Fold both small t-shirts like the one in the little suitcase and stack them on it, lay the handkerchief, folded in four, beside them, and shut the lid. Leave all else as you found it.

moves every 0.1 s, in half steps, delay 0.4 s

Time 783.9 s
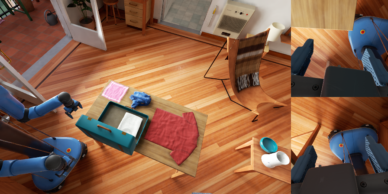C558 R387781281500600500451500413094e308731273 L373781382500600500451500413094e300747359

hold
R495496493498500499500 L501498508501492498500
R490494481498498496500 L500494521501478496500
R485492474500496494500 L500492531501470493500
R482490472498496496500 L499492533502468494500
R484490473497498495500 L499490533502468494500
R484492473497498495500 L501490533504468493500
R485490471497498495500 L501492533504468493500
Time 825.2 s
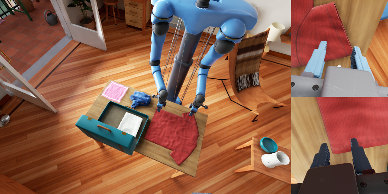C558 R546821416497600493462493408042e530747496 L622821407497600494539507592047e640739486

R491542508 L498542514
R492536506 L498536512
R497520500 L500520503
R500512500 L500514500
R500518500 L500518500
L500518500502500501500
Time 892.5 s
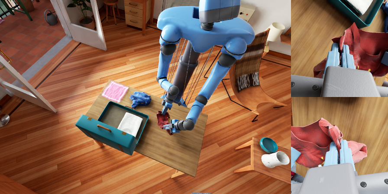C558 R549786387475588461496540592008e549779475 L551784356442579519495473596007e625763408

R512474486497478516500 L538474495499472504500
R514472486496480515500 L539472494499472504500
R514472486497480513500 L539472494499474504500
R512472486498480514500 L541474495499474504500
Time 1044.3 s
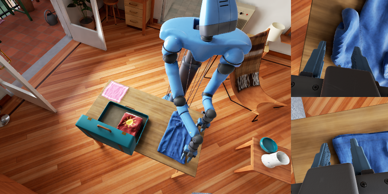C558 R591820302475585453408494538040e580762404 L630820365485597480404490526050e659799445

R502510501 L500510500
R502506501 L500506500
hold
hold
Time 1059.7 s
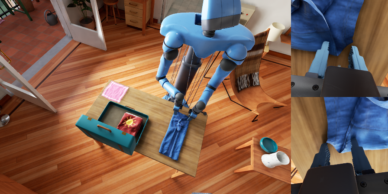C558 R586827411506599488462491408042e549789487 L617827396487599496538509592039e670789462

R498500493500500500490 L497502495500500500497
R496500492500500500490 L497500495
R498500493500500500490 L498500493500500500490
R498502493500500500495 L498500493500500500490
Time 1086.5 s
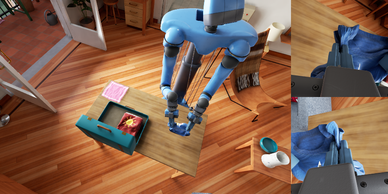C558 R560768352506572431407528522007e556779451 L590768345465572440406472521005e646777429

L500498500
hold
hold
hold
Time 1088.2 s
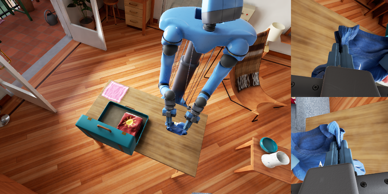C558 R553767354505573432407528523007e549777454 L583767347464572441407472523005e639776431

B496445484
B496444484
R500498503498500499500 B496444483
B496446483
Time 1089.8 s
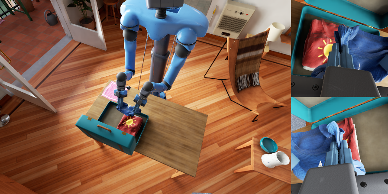C558 R460767392495572431412529537007e474777491 L488767380456572447411473537005e558776453

hold
hold
hold
hold
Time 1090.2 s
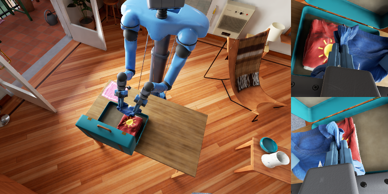C558 R461767391494572431412529537007e474777491 L489767380455572447411472537005e558776453

R509514492 L511514491
R516528484 L519530484
R518534481 L521534481
R520534483500498500500 L521534481
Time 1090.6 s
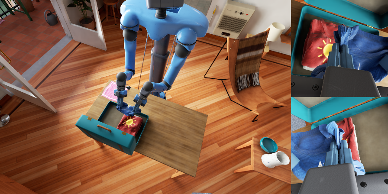C558 R460767392495572431412529537007e473777491 L488767380456572447411473537005e558776453

R517534483 L517534483
R514532483 L514534483
R509532486501500498500 L509534486503500500500
R503534490503500497500 L505534488
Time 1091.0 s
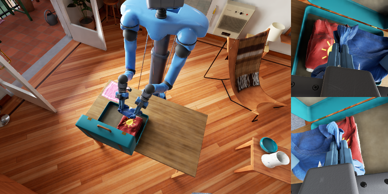C558 R463772389494572431412529537007e474778492 L492772377456572447411472537005e562777455

R499536492504498498500 L499536492
R496532492504498498500 L498532493501500498500
R498518496 L498518496
hold
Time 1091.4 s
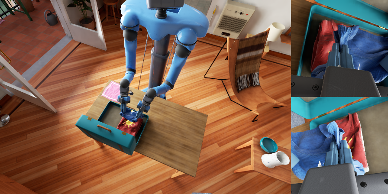C558 R466780385495573432412529537007e475778494 L495780373456573448411472537005e565778457

L502500501
hold
hold
hold
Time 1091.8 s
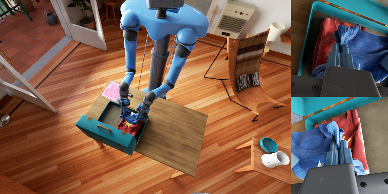C558 R466787383497575433412529537007e475778494 L494787371456574449411472536005e566778457

hold
R497516495506498502500 L497514495503502497500
R493530489513496503500 L496528489505502494500
R493530484513498500500 L496530483507502495500
R493526481511498496500 L494526479507502498500
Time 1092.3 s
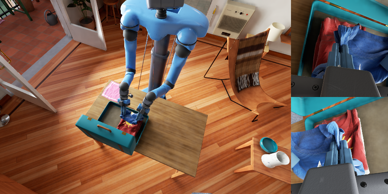C558 R466787383497574433412529537007e475778494 L494787372456574449411472536005e566778458

R491522479510498495500 L491522477507502498500
R490520478508498496500 L490520478507502498500
R489520475510496498500 L490518478505502497500
R489522475511496496500 L491522477507502495500
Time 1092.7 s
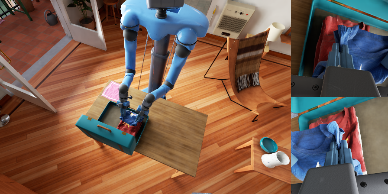C558 R465791381497579439411526537007e474777490 L494791369458577452411474537005e564778455

R491526474512498495500 L489526473508502496500
R489530473512496495500 L489528473510504498500
R488530474512496495500 L489530475511504496500
R491530477512496495500 L491530477510502495500
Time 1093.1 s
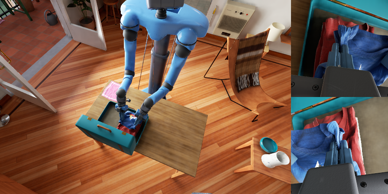C558 R463797376501583445411526537007e473775483 L491796364459580456411474537005e561776450

R493528481511496496500 L493528481507502498500
R494526485508498496500 L494526485506502500500
R496524489508498496500 L495524488505502497500
R495524490508498496500 L495522490505502497500
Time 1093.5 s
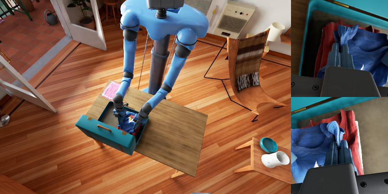C558 R460803370506588453411526537007e470771474 L489803358460584463411474537005e557773443

R495524490508498496500 L496524492504502498500
R496522492507498498500 L496522492504500498500
R500512494 L497512495503500500500
hold
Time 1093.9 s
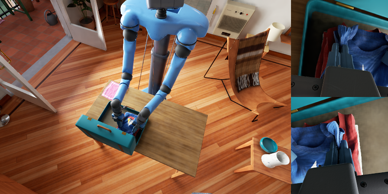C558 R459810366510591460411526537007e468768467 L487809354462587468411474537005e554771438

R500500500500500500500 L502500501
hold
hold
hold
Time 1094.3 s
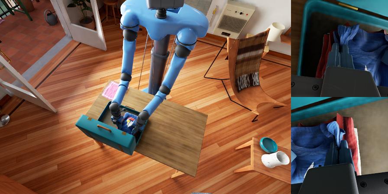C558 R458814364512593465411526537007e467765463 L486814353463588471411474537005e553769436

hold
L500502500
L498502499
R500500500
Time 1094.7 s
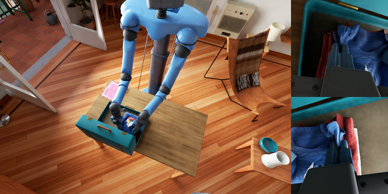C558 R458814364512593465411526537007e467765463 L487814353462588471411474537005e553769436

hold
hold
hold
hold
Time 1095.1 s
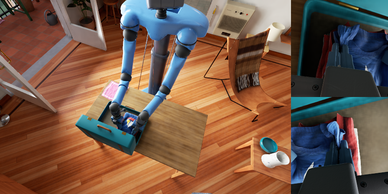C558 R458814364512593465411526537007e467765463 L486814353462588471411474537005e553769436

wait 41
R499508502504500498500 L502502501
R499514504507498498503 L503506503500500500510
R497510503 L504504501500500500505
R496502502503500500513 L506502500500500497515
R496500502502500501500 L506500500
R495500503500500503500 L504498498500500497500
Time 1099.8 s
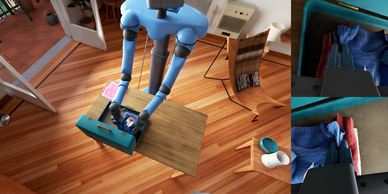C558 R458815364513593466411526537007e467764462 L486814353462588471411474537005e553769436

R490498505502500504500 L508498496498500496500
R485496508 L512496495497500495500
R482496509500500503500 L512496495497500495500
R482498509500500503500 L512498495497500495500
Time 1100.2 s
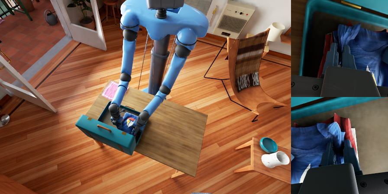C558 R457816365513594468410525537020e466764461 L487815353463589471410475537010e553770436

R481498507503500503500 L514498496498500493500
R481494507502500504503 L514494496
R487474510499500507500 L513474498495500496503
R491456514497502510504 L513456503491500498504
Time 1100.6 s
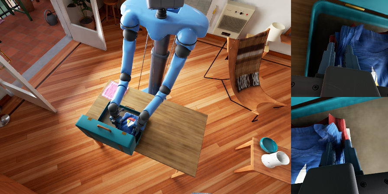C558 R454816366511594469410523537020e466764462 L490814352466589470410479537020e553770436

R493446515495502512500 L512446508491498498500
R493446518494502510504 L514446509493498499508
R498450527492502509500 L514450520494500498500
R503456539492500509504 L516454534494500498504
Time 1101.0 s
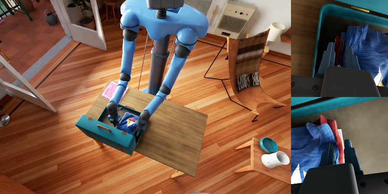C558 R451813368508595470409519537020e465765463 L493812351470590468409483538020e554770436

R504458545492500509500 L515454541494498498500
R504458548491502508504 L518454544494498498504
R504458548489502509500 L516454543494500498500
R505462544492502509500 L515460539495500496500
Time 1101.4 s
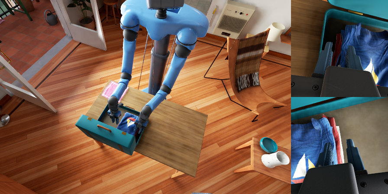C558 R449802372500594465408514538028e467768468 L496800353471588462408486538028e555771439

R504478527 L509476523
R500494506499500502500
L498500499500500500500
hold
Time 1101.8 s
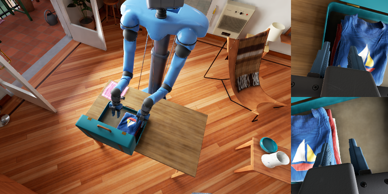C558 R450792383493590458408510538036e470773478 L500790363473586458408490538036e558774445

L500500500
B497494500
R502498501 B491485500
B486475500
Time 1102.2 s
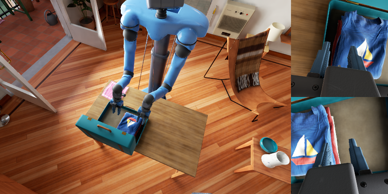C558 R451789386490589456408508538036e471774481 L501787366474586457408491538036e558775447

B482468500
B479463499
B478462499
B479464500
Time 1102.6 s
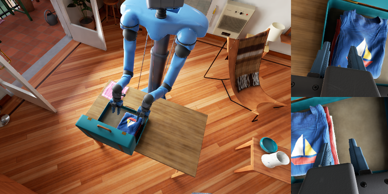C558 R450789388490590457408508538036e469774483 L499787367474586457408491538036e556775449

B483470501
B487478500
B493487500
B498494500
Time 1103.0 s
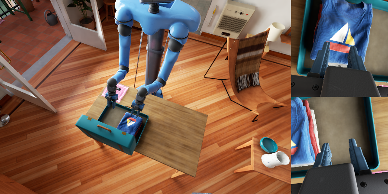C558 R437789403490590456408509538036e457774498 L487787383474586457408491538036e545775464

B499491500
B498480500
B496466500
B494457500
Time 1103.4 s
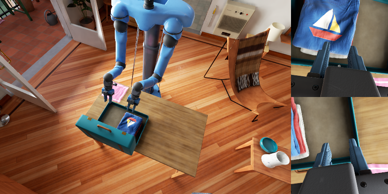C558 R430789413490589456408509538036e450774508 L479786393474586457408491538036e538775473

B493452500
B494452500
B495457500
B496466501
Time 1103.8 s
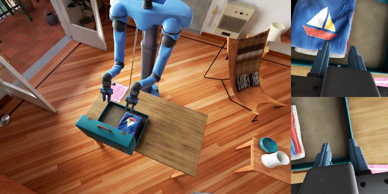C558 R424789415489590457408507538036e443774511 L474787395473586457408490538036e530775477

B497477501
B498489500
hold
hold
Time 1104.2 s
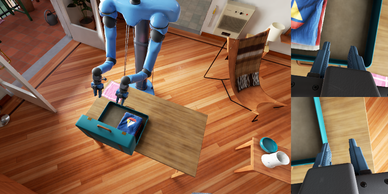C558 R404789428491589456408509538036e424774522 L453787407474586457408492538036e512775488

hold
hold
hold
hold
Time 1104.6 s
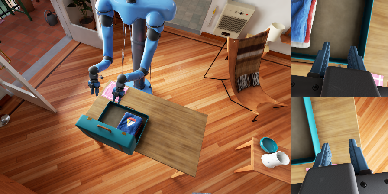C558 R398789431491589456408509538036e419774525 L448787410474586457408491538036e506775491

hold
hold
hold
R502500504 L499502502
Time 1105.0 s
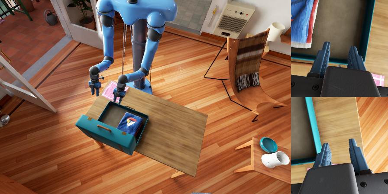C558 R399789430490590457408508538036e419774525 L449787410474586457408491538036e507775491

R508508528 L490508515504502498500
R517516554 L480514530508502499500
R521518565502498501500 L476516535508504499500
R521516565502498501497 L476516535510504498497
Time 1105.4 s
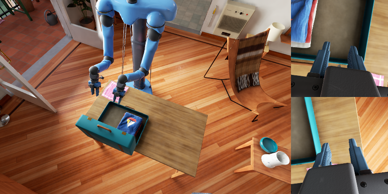C558 R399789430490590457408508538036e419774525 L449787410474586457408491538036e506775491

R521518565 L477518533510504498500
R522520563502498501500 L477518533510504498500
R521520562 L477518533510504498500
R521518562 L474518533511504499496
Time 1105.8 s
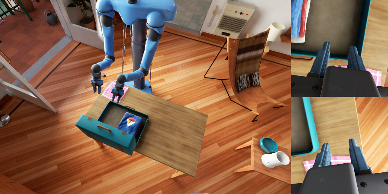C558 R402792440490590457408508538036e421777535 L445790415474588461409490539036e506775492

R521518565501498498500 L474518533511502499500
R521518565 L474520533510502498500
R521520559502498501500 L470522532508502496500
R520520554 L467524533508500494500
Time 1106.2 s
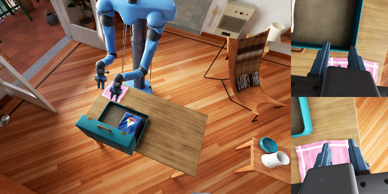C558 R407796454490590457407507537033e424780550 L440794422475592469409489541036e504775493

R517522548503500500500 L464526533508500494500
R515522541504500501500 L462528533508500494500
R513524537504502501500 L460528532509500492500
R514524533504502501500 L462528533509500492500
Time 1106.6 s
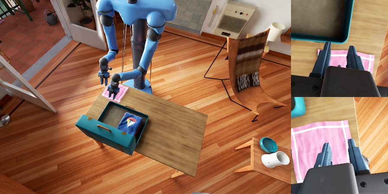C558 R412800468490590458407507535033e426779566 L434798430476594476410487542032e502774494

R513524532 L462528533508498494500
R513524532504500501497 L463526532508498494500
R513524532504502501500 L463526532508500494500
R513524532503502503500 L462526533508500494500
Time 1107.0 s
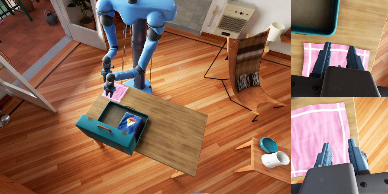C558 R416805478489591460407505536033e426778577 L426805437482597482409490541032e497773494

R513526532504500501500 L462528533508500494500
R513524532504500501500 L462526533508500494500
R513524532504500501500 L462526533508500494500
R513522532504502501500 L464524530508500494500
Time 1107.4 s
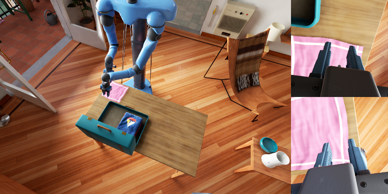C558 R418811485488592463407503537033e425775584 L417811445487598488408493539032e490770493

R507512519 L479514519
hold
hold
R501500498
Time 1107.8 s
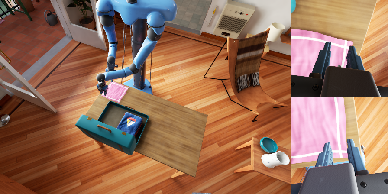C558 R421817492487593466407500537030e422773591 L409817452493600494408496539032e483767493

L500500500
hold
R502506501 L499506502501500498500
R506520500501500498500 L500520503502498494500
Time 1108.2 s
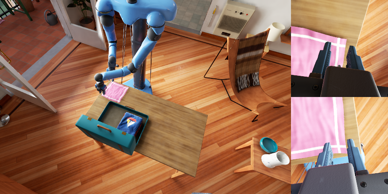C558 R422818495486593467408500538030e421772593 L406819454495600496408496539032e480765493

R507528498504498498500 L502528504504498493500
R505530497505498497500 L502530504504500493500
R504524498 L502526504505500494500
R502516501 L500516503503500497500
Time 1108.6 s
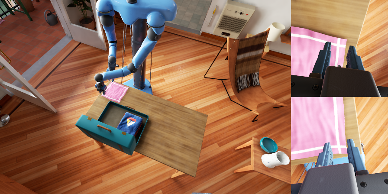C558 R422819495486593467408500538030e420772593 L406820455495600497408497539032e480765493

R502510501 L500508500
R502508501 L502508501
R500506500 L502506501
L500502500
